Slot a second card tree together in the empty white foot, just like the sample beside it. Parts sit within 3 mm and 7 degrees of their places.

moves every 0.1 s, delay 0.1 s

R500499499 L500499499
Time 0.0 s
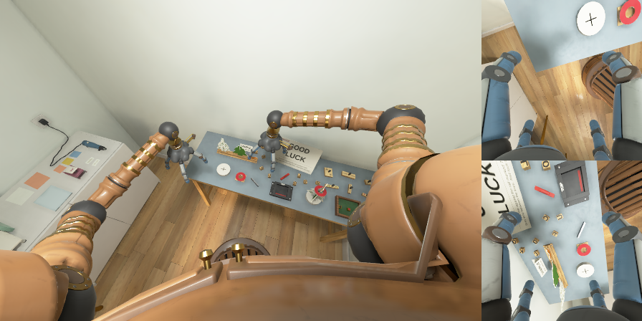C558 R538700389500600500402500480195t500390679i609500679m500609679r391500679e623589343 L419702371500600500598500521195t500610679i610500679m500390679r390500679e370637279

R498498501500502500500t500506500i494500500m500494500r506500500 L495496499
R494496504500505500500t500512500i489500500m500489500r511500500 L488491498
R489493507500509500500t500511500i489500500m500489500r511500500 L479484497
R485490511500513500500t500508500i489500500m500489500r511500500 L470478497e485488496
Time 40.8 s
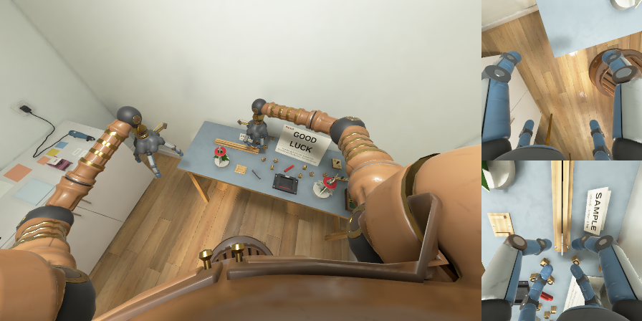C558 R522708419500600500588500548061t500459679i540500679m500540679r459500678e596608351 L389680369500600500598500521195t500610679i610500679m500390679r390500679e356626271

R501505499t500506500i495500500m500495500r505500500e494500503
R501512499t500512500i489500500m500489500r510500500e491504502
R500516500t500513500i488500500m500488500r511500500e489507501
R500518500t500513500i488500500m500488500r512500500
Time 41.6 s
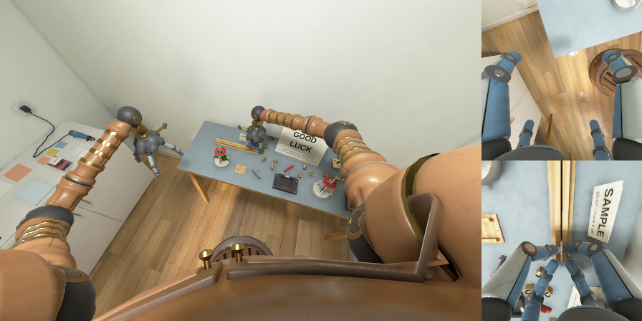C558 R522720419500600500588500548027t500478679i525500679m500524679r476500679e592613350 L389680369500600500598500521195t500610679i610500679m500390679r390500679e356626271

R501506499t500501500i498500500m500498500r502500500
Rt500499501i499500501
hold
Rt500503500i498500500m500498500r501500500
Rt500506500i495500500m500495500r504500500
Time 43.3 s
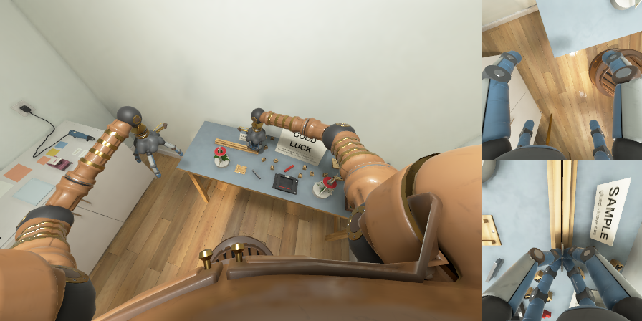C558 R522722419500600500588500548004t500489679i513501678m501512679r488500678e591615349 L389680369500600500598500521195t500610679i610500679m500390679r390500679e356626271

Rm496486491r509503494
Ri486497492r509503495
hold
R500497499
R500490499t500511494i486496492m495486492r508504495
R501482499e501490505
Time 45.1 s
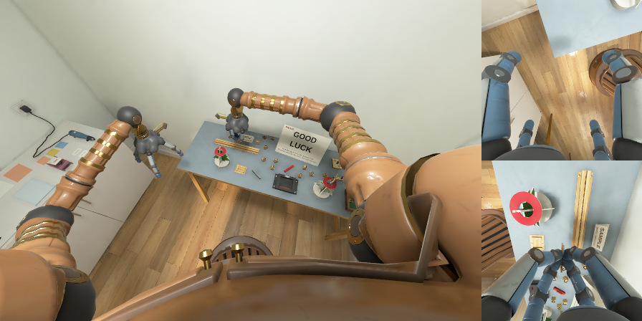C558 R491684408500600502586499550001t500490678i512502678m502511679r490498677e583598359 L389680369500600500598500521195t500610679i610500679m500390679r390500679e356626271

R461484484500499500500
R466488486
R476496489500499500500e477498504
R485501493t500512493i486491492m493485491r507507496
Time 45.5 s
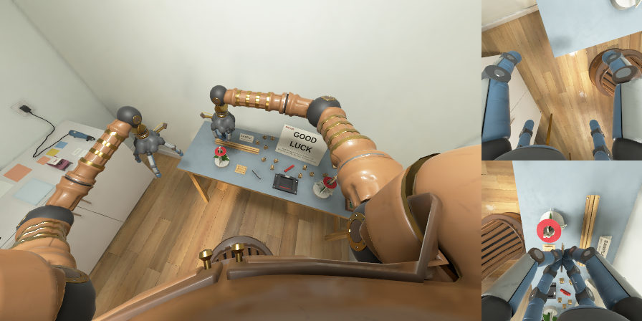C558 R474677401501600502586498551001t500490678i512502678m502511679r490498677e571596362 L390680369500600500598500521195t500610679i610500679m500390679r390500679e356626271

R493502496
hold
hold
hold
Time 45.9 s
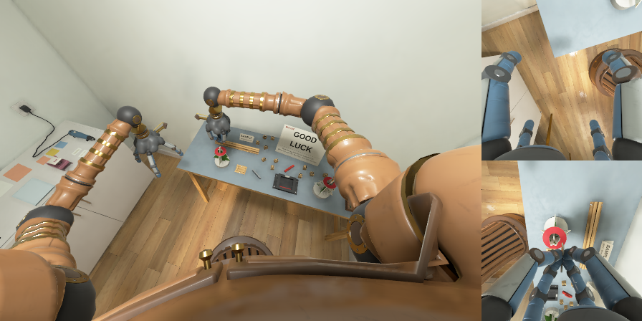C558 R470678399501600502586498552001t500490679i512502678m502511679r490498677e567596362 L390680369500600500598500521195t500610679i610500679m500390679r390500679e356626271

hold
R500500497500499501500
R499500496500498501500
R499501495501498500500
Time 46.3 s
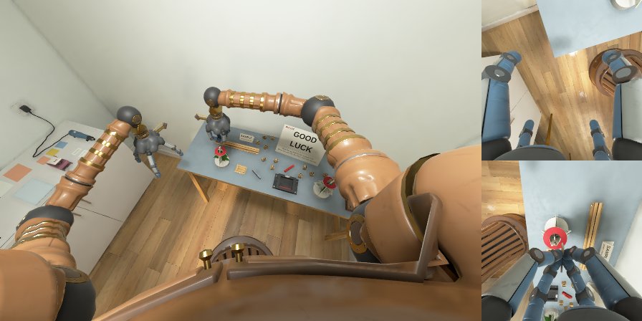C558 R469678399500600502585499553001t500490679i512502678m502511679r490498677e567596362 L390680369500600500598500521195t500610679i610500679m500390679r390500679e356626271

R499501494501498500500i486490492m492485490r508507495
R499501494
R499501495500498501500
R499501495
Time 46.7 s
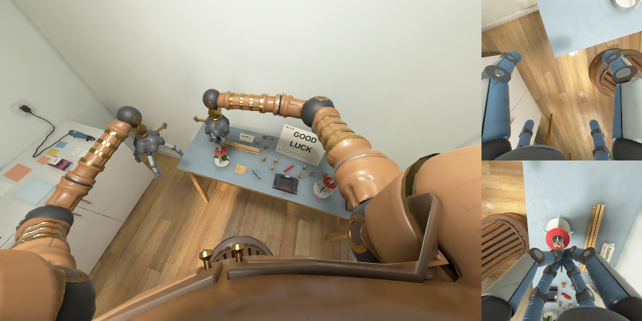C558 R468679397500600503584499555001t500490679i512502678m502511678r490498677e567596362 L390680369500600500598500521195t500610679i610500679m500390679r390500679e356626271

R500501495501498500500
R499502495501498500500
R499502495t500513492i487491492m491485491
R500503496500499501500
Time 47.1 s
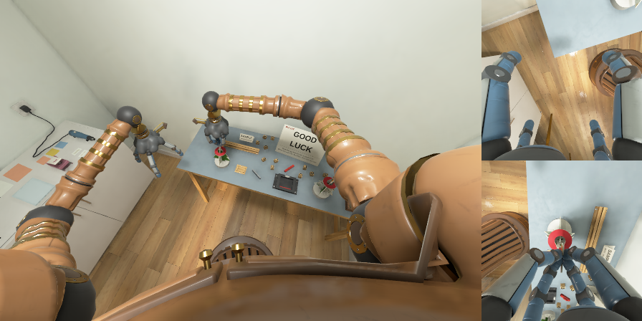C558 R467680395500600503582498557001t500490679i512502678m502511678r490498677e567597362 L390680369500600500598500521195t500610679i610500679m500390679r390500679e356626271

R501504497
R501504498
R501504499
R501504499
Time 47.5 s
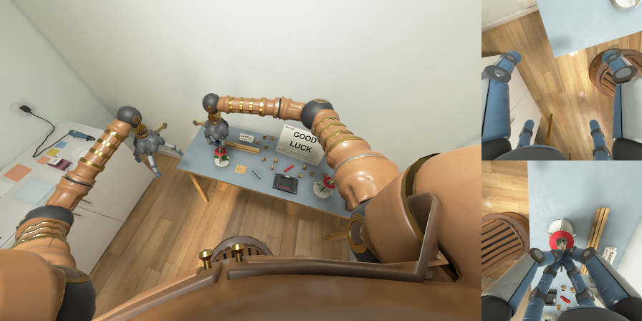C558 R467682394499600503582499558001t500490678i512502678m502511678r490498677e567599362 L390680369500600500598500521195t500610679i610500679m500390679r390500679e356626271

R501505499e496500500
R501505499
R502504499
R502504499
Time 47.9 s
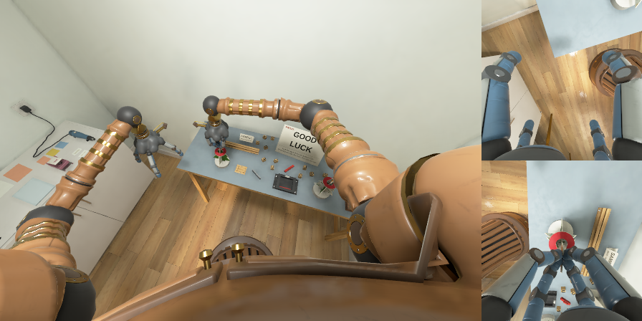C558 R467685394499600503582499558001t500490678i512502678m502511678r490498677e567599361 L390680369500600500598500521195t500610679i610500679m500390679r390500679e356626271

R501504500
R501505499
R501504499
R501502499
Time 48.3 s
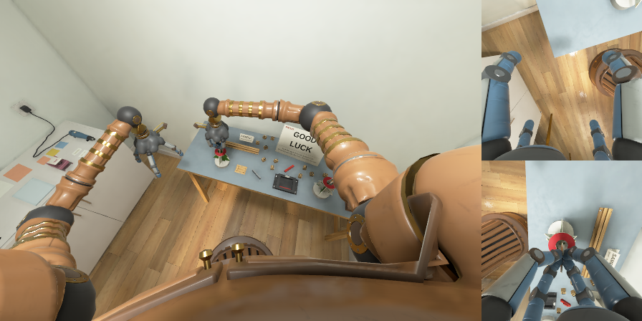C558 R467687394499600503582499558001t500490678i512502678m502511678r490498677e566601361 L390680369500600500598500521195t500610679i610500679m500390679r390500679e356626271

hold
hold
Rt500510494i490493494m496489493r506504496
Rt500503498i497497498m498496498r502502499
Rt500499500i501500500m500501500r499500500
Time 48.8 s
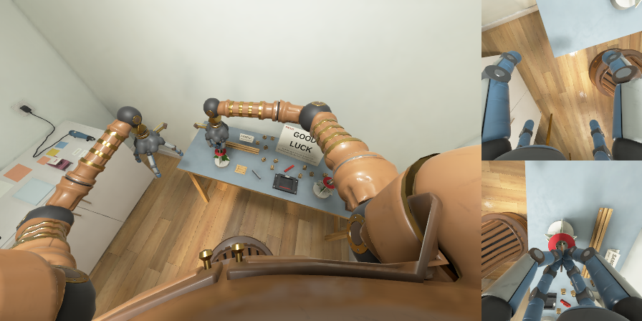C558 R467687395499600503582499558001t500490679i512502678m502511678r490498677e566601361 L390680369500600500598500521195t500610679i610500679m500390679r390500679e356626271

Rt500499500i501500500r499500500
Rt500498500i501500500m499502500r498501500
Ri502499500m499502500r498501500
Rt500494499i505499499m499505499r494501500
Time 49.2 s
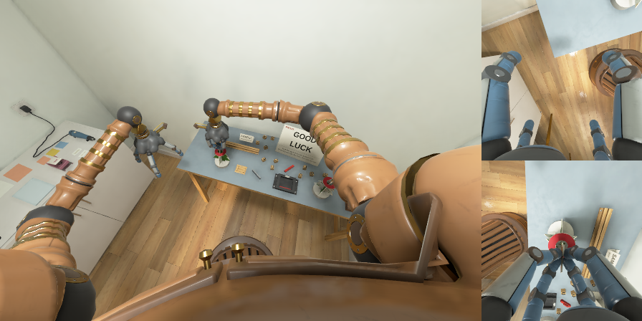C558 R467687395499600503582499558007t500487679i515502679m502514679r488498677e566601361 L390680369500600500598500521195t500610679i610500679m500390679r390500679e356626271

Rt500493500i505499500m499506500r494501501
Ri504499500r495501501
Ri502499501r497501501
R502498499t500497500i503499501m499503500r496501501
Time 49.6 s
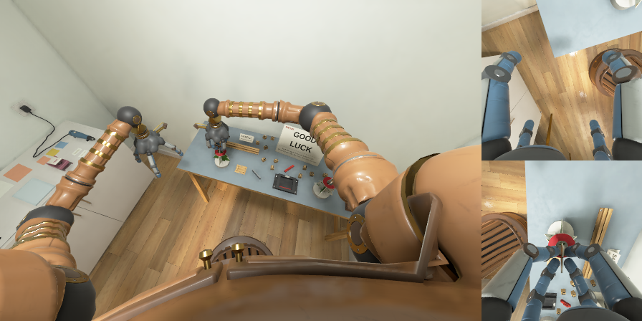C558 R467687395499600503582499558020t500480679i520501678m501519679r482499678e566601361 L390680369500600500598500521195t500610679i610500679m500390679r390500679e356626271

R502492499t500492500i508499501m499508500r491501501
R501484499t500487500i513499500m500513500r486500500
R499474499t500484500i516500500m500517500r483500500e497487505
R498468500t500487500i514500500m500514500r486500500e497483506
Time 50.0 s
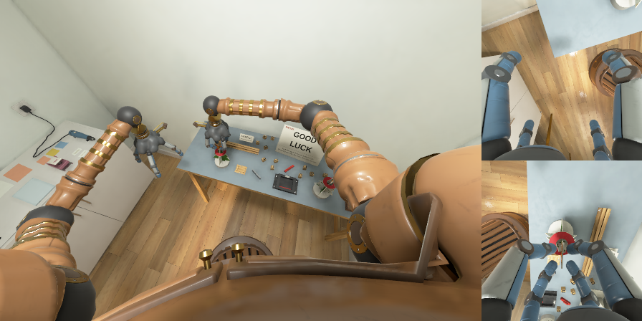C558 R467683394499600503582499558040t500469679i529500679m500529679r471500678e567600361 L390680369500600500598500521195t500610679i610500679m500390679r390500679e356626271

R495466500e493483506
R493468501e490483506
R494475501e490489504
R497483500e492493503
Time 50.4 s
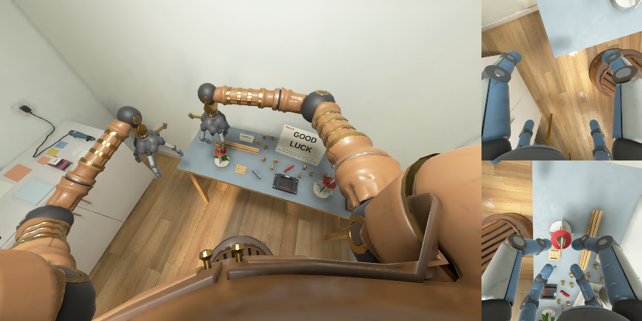C558 R464669395499600504582499558061t500459679i540500679m500540679r460500679e566592364 L390680369500600500598500521195t500610679i610500679m500390679r390500679e356626271

R499492499
hold
hold
hold
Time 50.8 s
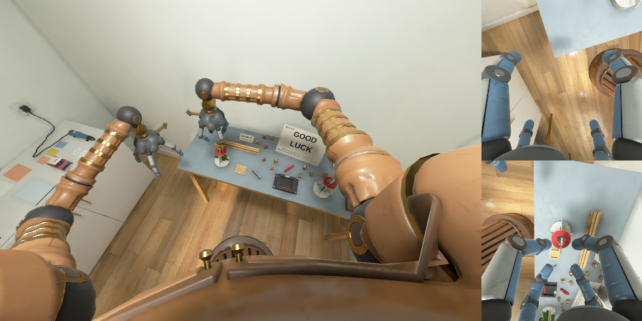C558 R463666395499600503582499558062t500459679i541500679m500540679r460500679e565590364 L390680369500600500598500521195t500610679i610500679m500390679r390500679e356626271

hold
hold
hold
hold
